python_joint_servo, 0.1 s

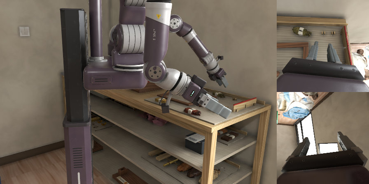R joints 79 17 46 121 -68 -62 -6, 295 -431 1055, 86 -12 -50, 13 99 -2, 94. L joints 1 45 50 42 92 -12 99, 680 249 966, 64 22 -73, 31 -95 -1, 32. Torso joints 823. Base. Camera -55 -1078 1277, 16 96 -25, 99 -16 1
right.servo_j([1.375, 0.292, 0.812, 2.110, -1.195, -1.075, -0.098])
right.gripper.move(0.094)
left.servo_j([0.026, 0.794, 0.880, 0.731, 1.614, -0.205, 1.733])
left.gripper.move(0.032)
torso.move(0.823)
base.move(0.000, 0.000, 0.000)

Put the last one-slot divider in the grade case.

right.servo_j([1.375, 0.293, 0.811, 2.109, -1.197, -1.075, -0.097])
left.servo_j([-0.104, 0.918, 0.803, 0.621, 1.680, -0.358, 1.800])
left.gripper.move(0.033)
